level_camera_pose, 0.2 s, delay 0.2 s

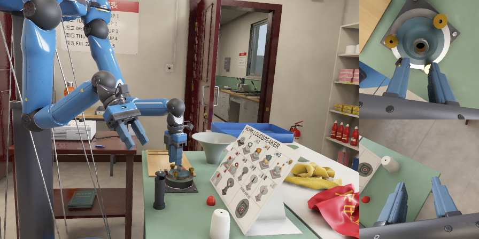R -112 216 774, 55 72 -43, -68 8 -73, 40. L 2 375 1090, 4 100 2, 59 0 -81, 32. Base. Camera 493, 1 18 98, 100 -5 0
R472554444555572457432508427040 L500594522504600502559500419032 B500500500

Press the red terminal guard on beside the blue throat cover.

R479559467560574470450506414040 L498586545516598511560499420032
